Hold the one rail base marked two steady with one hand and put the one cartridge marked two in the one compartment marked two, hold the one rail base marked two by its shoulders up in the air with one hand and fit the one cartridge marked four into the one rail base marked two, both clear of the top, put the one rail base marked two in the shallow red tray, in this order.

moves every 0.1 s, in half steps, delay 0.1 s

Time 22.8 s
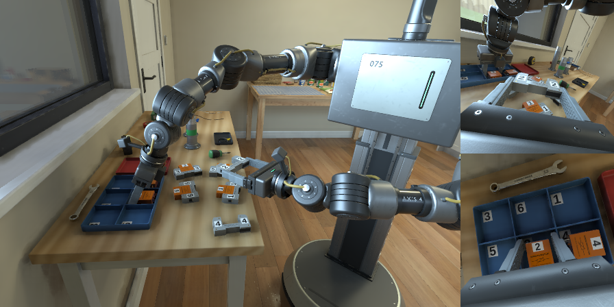C525 R434607401456590496491500600050e497522451 L505581405423506564564500577089e622575360

hold
hold
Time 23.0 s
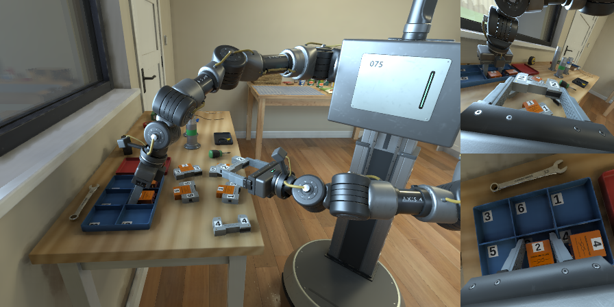C525 R434607401456590496491500600050e497522451 L505581405423506564564500577089e622575360

hold
R502478499
R501458502500498500500
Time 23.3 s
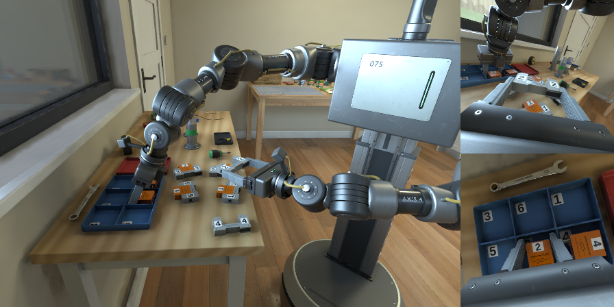C525 R434606401456590496491500600050e497521451 L505581405423506564564500577089e622575360

R501448508500486500500
R502454516502474499500
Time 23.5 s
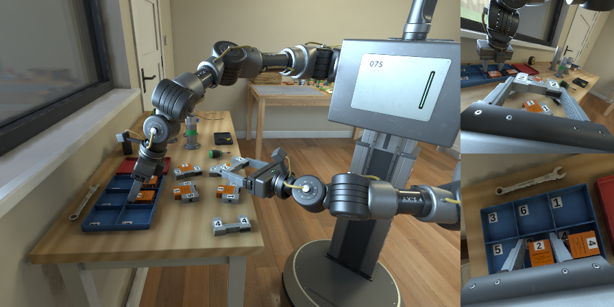C525 R434601401456590494487500599050e495517454 L505581405423506564564500577089e622575360

R501470519502466499500
R502486521499462498500
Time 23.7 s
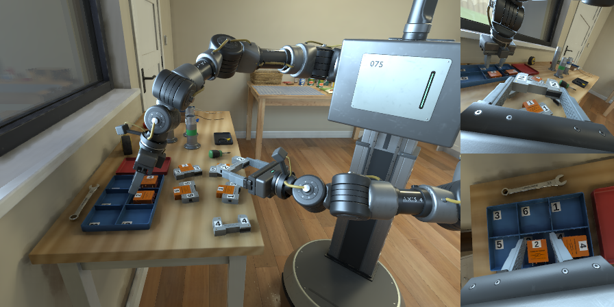C525 R435597403457590490476499597050e493513460 L505581406423506564564500577089e622575360

R502498521499460498500
R503500523502460499500e480502565
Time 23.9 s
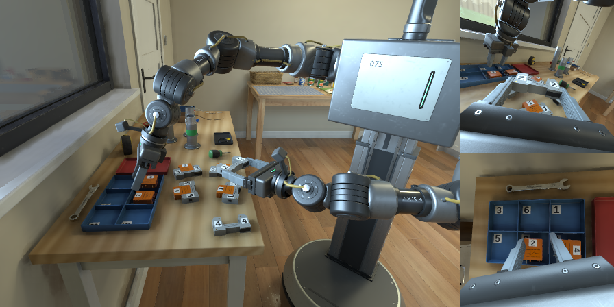C525 R435597405460590484462500593050e491512467 L505581405423506564564500577089e622575360

R502500521502460499500e484502554
R502498521501462497500
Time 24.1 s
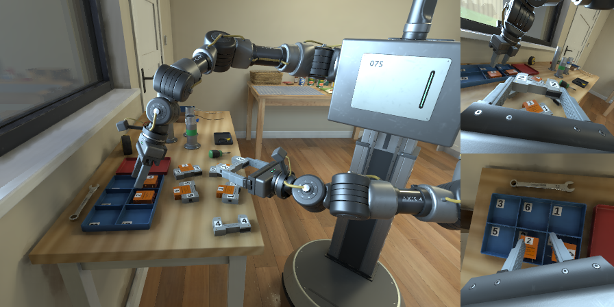C525 R435597408462590479450499586050e489512473 L505581405423506564564501577089e622574360

R503500523499460498500
R505498522500460500500
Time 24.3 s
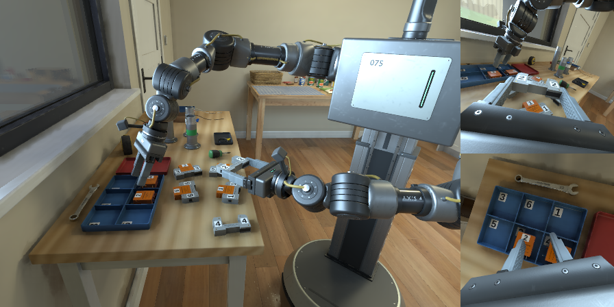C525 R435597410467591474438499578050e488512478 L505581405423506564564500577089e622574360

R503500523502462499500
R505500522502462499500
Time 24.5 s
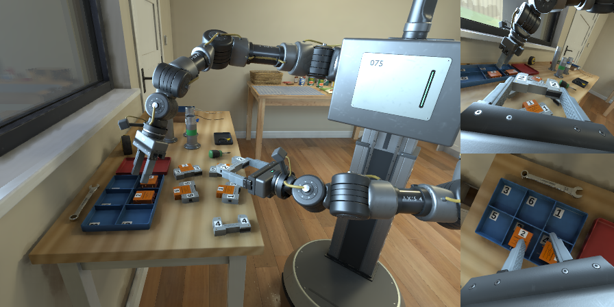C525 R436597412470591470428499569050e487511482 L505581406423506564564500577089e622574360

R505500522499462498500
R505498522499460498500
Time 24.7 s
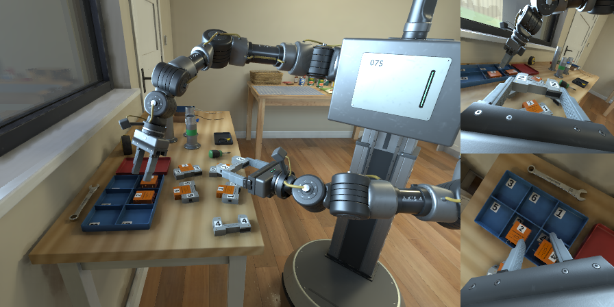C525 R436597414475591467419499558050e487511486 L505581405423506564564500577089e622574360

R505498522502460499500e497506529
R503498523502462499500
